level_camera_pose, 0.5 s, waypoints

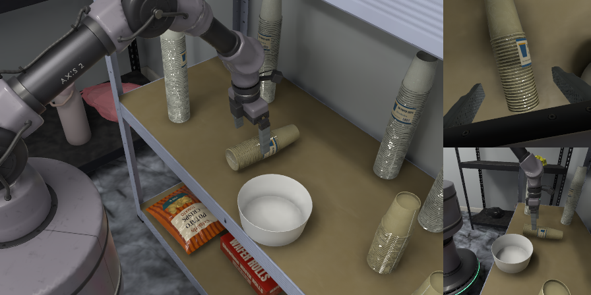R 80 809 895, 12 99 7, 53 0 -85, 110. Camera 904, 0 69 72, 100 0 0
R520702474512599507553500415110

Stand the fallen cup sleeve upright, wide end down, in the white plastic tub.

R533715482
